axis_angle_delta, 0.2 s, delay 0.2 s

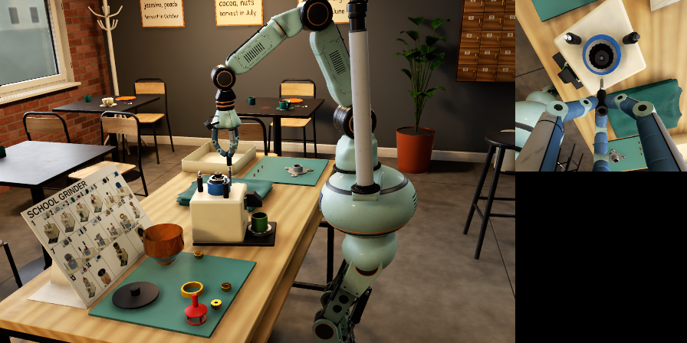R 380 193 279, -2 -1 -100, 68 -73 -1, 11, tips 0 -13 145, 12 7 145, -12 7 146. Base. Camera -187 1616 738, 29 -90 -33, -95 -30 -3

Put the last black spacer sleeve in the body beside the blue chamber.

position: 0.0 0.0 -3.0; gripper: 0.0; thumb: 0.0 1.4 -0.8; index: -1.9 -0.9 -1.1; middle: 1.9 -1.1 -1.3
